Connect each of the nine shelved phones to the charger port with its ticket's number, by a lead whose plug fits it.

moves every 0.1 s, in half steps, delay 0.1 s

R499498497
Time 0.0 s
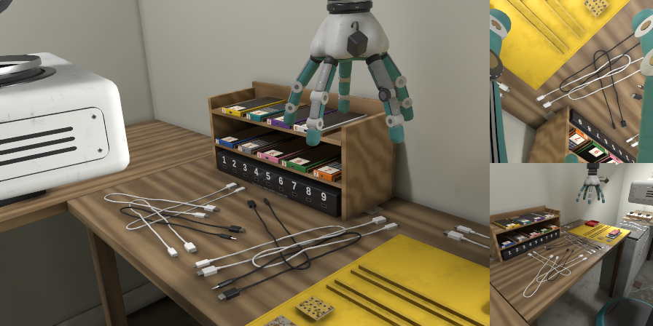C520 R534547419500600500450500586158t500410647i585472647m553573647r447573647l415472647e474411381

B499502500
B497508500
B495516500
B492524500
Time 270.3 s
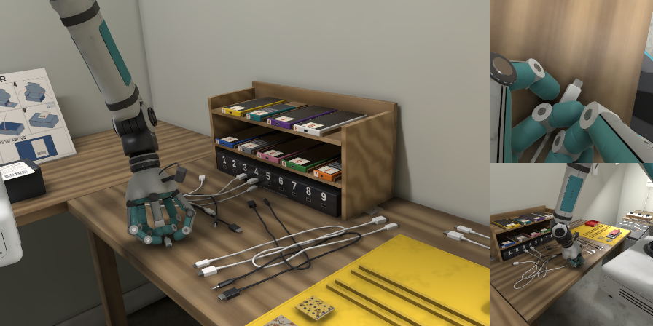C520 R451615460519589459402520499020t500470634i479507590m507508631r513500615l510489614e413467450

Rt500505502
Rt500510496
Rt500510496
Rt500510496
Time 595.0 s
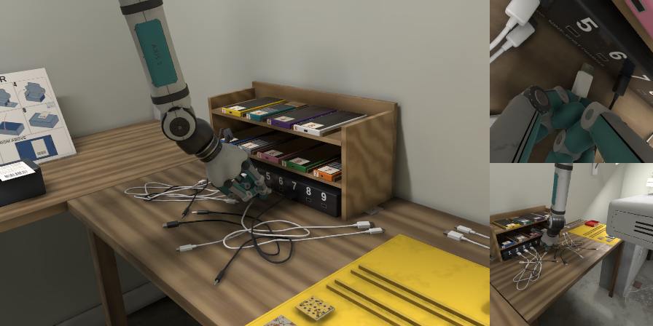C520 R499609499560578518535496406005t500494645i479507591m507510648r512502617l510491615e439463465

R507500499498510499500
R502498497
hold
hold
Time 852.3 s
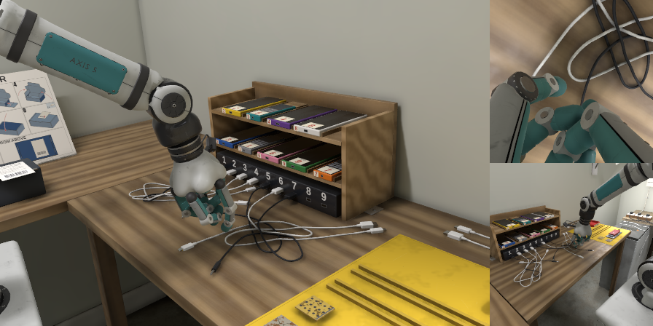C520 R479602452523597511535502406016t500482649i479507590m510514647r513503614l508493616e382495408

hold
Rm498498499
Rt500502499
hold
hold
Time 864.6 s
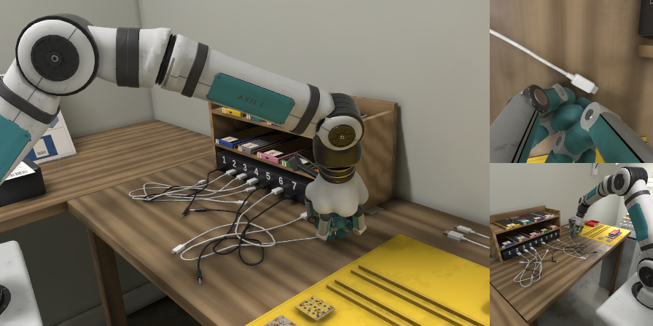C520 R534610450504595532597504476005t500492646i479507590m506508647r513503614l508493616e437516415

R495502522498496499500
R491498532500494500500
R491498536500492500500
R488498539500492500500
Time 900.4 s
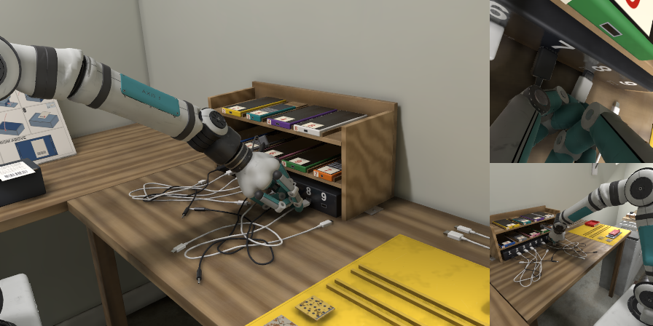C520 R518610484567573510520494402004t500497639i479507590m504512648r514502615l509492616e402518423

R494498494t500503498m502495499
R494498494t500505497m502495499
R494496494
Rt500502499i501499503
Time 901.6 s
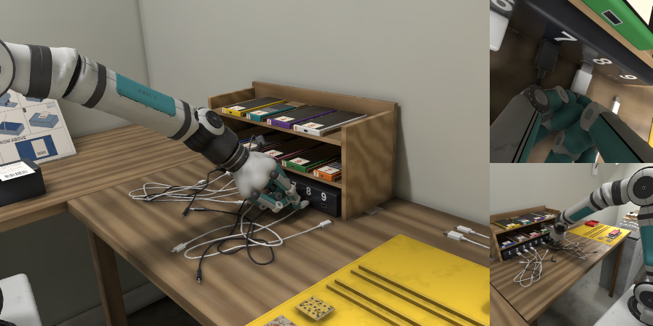C520 R516609483567574510521495402005t500493645i479507590m507507647r514502614l509492616e401518422

R497488489506492510500
R495488484510486515500
R495488484513482518500
R495488484513482518500
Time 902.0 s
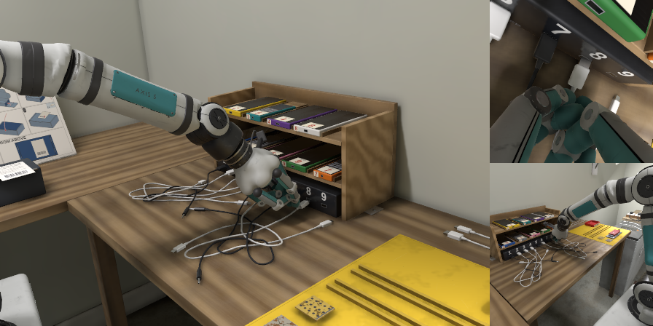C520 R515607481558579521529503404005t500493646i479507590m507507647r514502614l509492616e399517419

R496490486511484517500
R497490489508488514500
R497494494505492507500
hold
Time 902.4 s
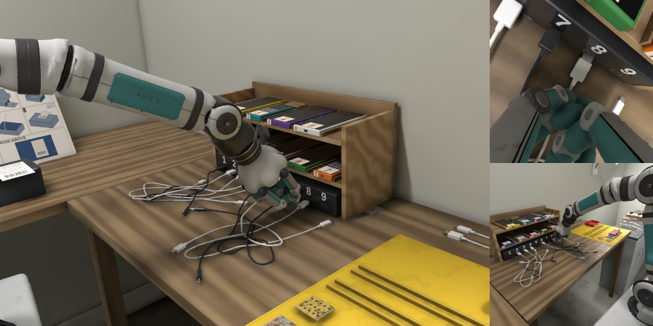C520 R514605479548583530537512408005t500493646i479507590m507507647r514502614l509492616e400517417

hold
Rt500499500m501504500
Rt500481503m505509501
Rm505509501
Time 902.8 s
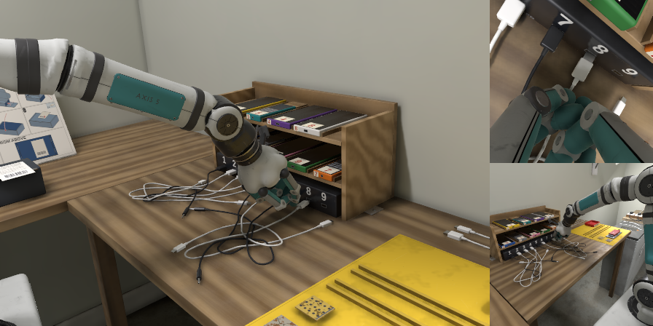C520 R514605479547583531538513408006t500492646i479507590m507508647r514502614l509492616e400517417

Rt500481502m505509500
Rt500481500m506509500
Rt500482499m505508499
Rt500482498
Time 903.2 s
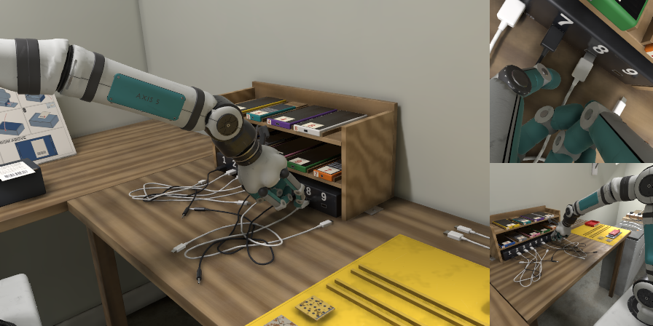C520 R514605479547583531538512408035t500463649i479507590m515520647r514502614l509492616e400517417

Rt500492497
Rt500497497m501501500
hold
Rt500499500
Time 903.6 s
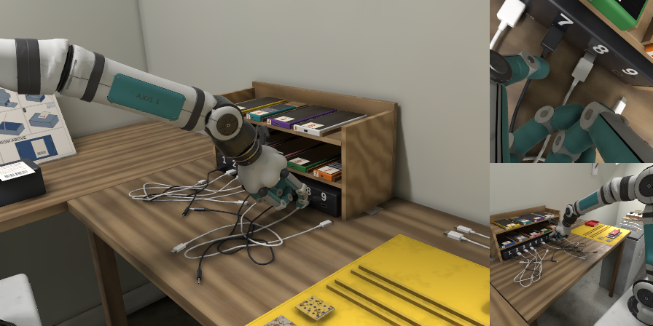C520 R514605479547583531538512408043t500454645i479507590m516523647r514502614l509492616e400517417

hold
Rt500509501m495494500
Rt500522501
Rt500521500
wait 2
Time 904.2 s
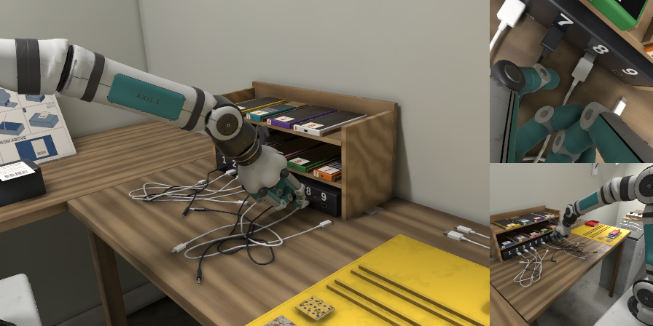C520 R514605479547583531538512408027t500472647i479507590m512518647r514502614l509492616e400517417

Rm500499500
Rt500501500
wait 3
R503502502505502496500t500501499r499496496l502504496
R507508504509504491500
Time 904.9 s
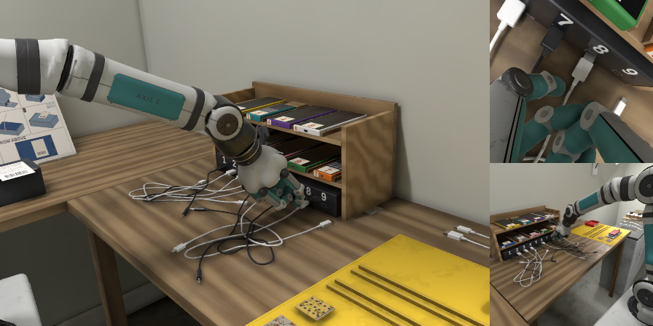C520 R514605479547583531538512408022t500477646i479507590m512516647r514502614l509492616e400517417

R510514506512506486500
R512518507514508483500t500501499r499496496l502504496
R508518507511506485500t500501499
R505516503505504491500t500501499
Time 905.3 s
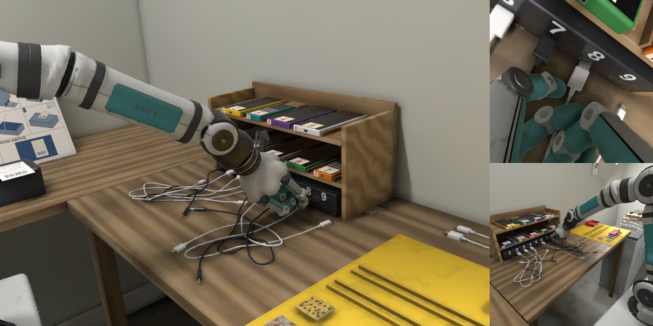C520 R517608481556575535535517408021t500478645i479507590m512516647r514502615l509492616e400517417

R503512502t500501499
R502508501t500501499
R500502500t500501499
Rt500501499
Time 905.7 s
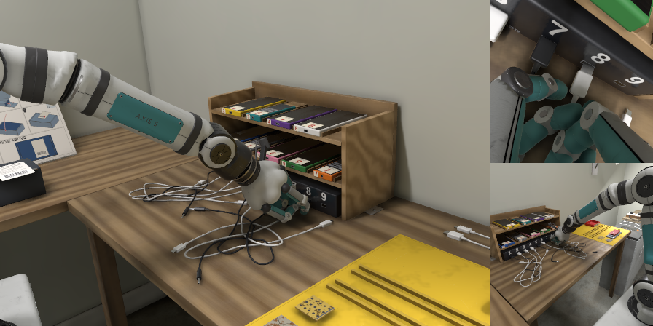C520 R518611482560572536534518408020t500480643i479507590m512516647r514502615l509492616e402517418

hold
hold
Rt500502502m499498500
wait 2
Rt500502501m498498500
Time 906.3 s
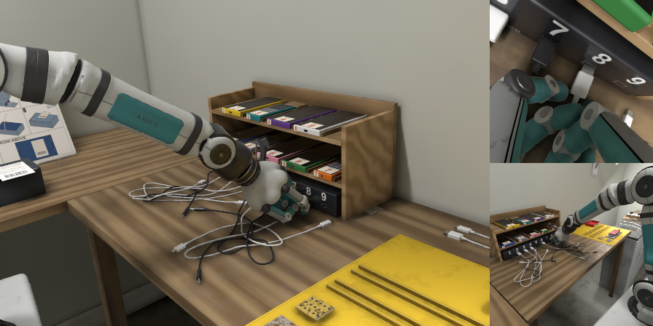C520 R518611482559572536534518408018t500482644i479507590m511515647r514502615l509492616e402517418

Rt500502501
Rt500502501m498498500
Rt500502501m499498500
Rt500502501m499498500
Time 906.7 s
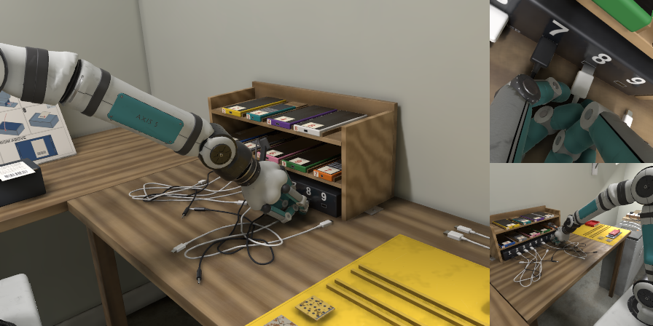C520 R518611482559572536534518408015t500484646i479507590m509513647r514502615l509492616e402517418

Rt500503501m499498500
Rt500504500m498498500
Rt500505499
Rt500507497m499498500
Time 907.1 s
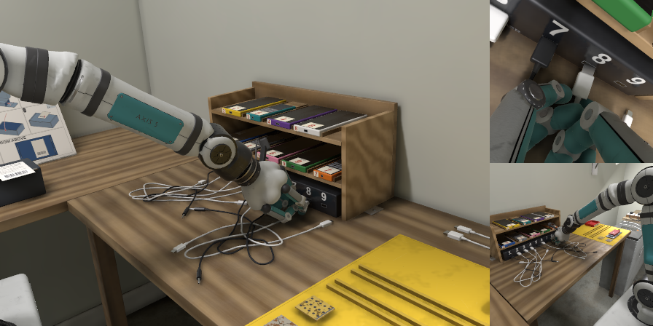C520 R518611482559572536534518408010t500489646i479507590m508511647r514502615l509492616e402517418

Rt500508496m499498500
Rt500508496m499497500
Rt500508496
Rt500508496
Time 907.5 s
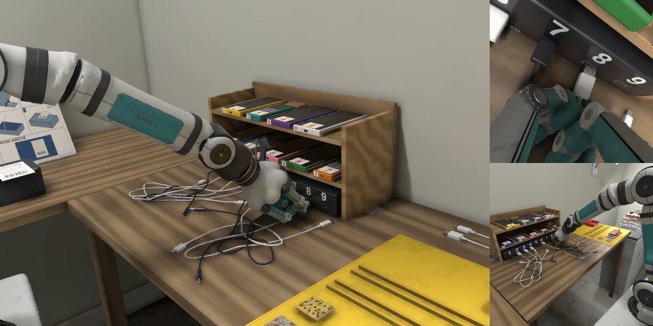C520 R518612482559572536534518408007t500494645i479507590m508512649r514503615l509492616e402517418

Rm499495498
hold
Rt500505497l502504496
Rt500504498
Rt500503498
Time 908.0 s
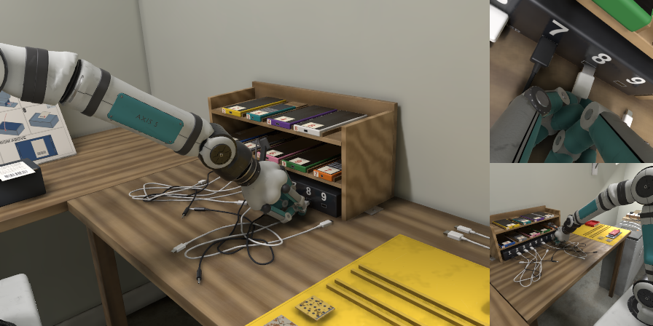C520 R518611482559572536534518408005t500496644i479507590m507511648r514503615l509493616e402517418

R499496497t500502498
Rt500501499
R498494499499500502500
R498494499498502503500
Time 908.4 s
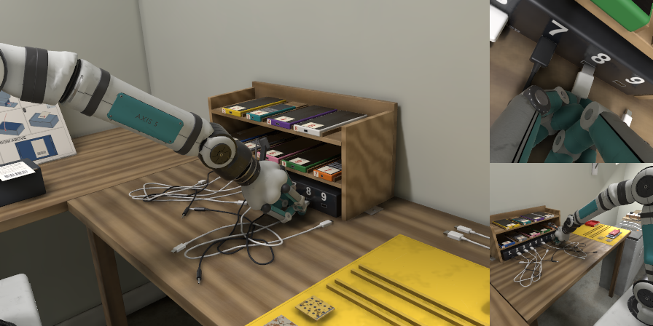C520 R518611482559572535534518408006t500495644i479507590m507511648r514503615l509493616e402517418

R498494499497502505500
R499494497494502506500
R499494497494502506500
R498494499497502505500
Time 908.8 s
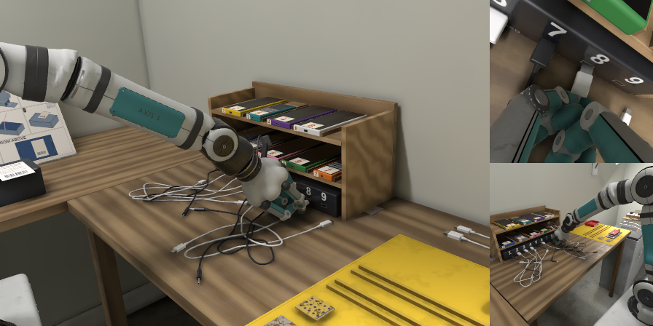C520 R518610482557576532532516406006t500495644i479507590m508510648r514503615l509493616e402518418

R497496498497504505500
R497494496494504506500
R499494497494502506500
R499494497495502504500
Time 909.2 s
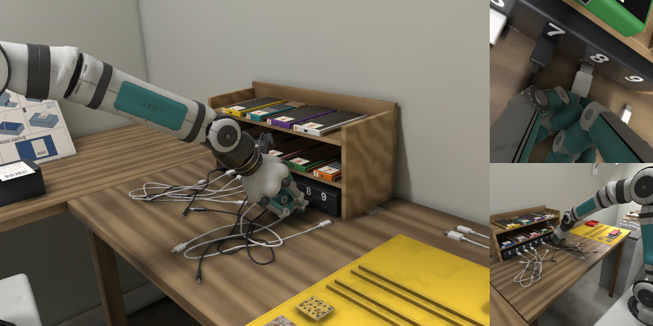C520 R518610482554579528529514405006t500495644i479507590m508510648r514503615l509493616e403518419

R499496497498502503500
hold
hold
R497498496503502502500
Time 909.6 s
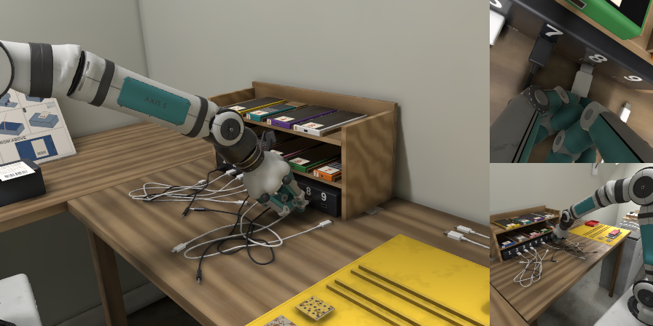C520 R517609482553581526528513405006t500495644i479507590m508510648r514503615l509493616e403518419

R497498498507502504500
R497498498512502507500
R497498498515504511500
R498498499516504511500
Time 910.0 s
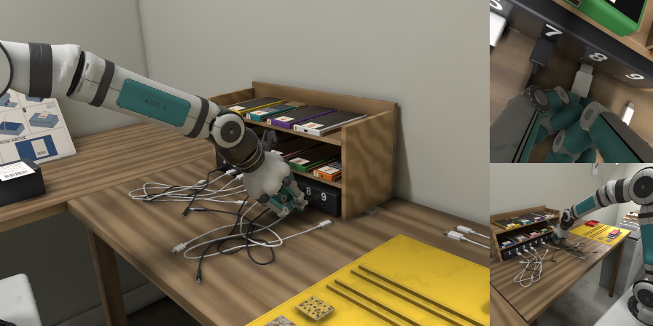C520 R517609482551581530526519405006t500495644i479507590m508510648r514503615l509493616e403518419

R498498499516504511500
R498498499516502511500
R500498500517502510500
R503498499514504508500
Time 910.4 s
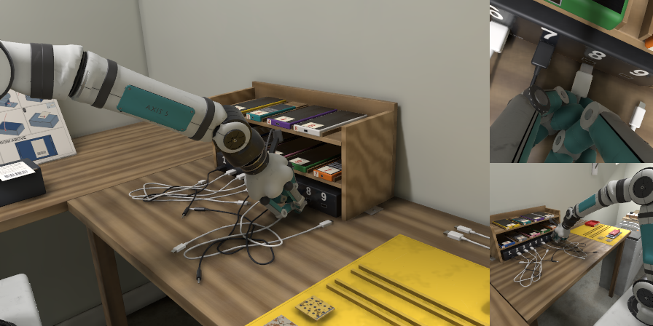C520 R516609482544581538521532408006t500495644i479507590m508510648r514503615l509493616e404518418

R500498500510502506500
hold
hold
hold
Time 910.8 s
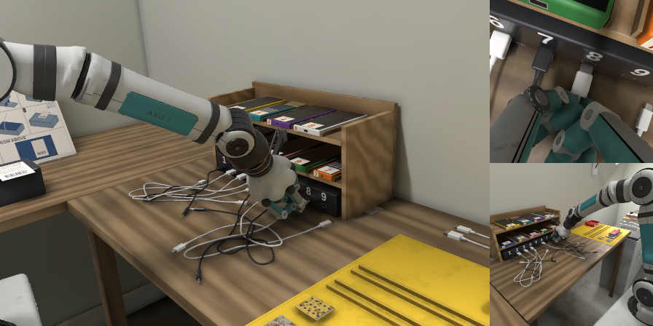C520 R517609483541580544518540410006t500495644i479507590m508510648r514503615l509493616e405518418

R501498498503500504500
R504498497504500505500
R503498499503500502500
R500498500
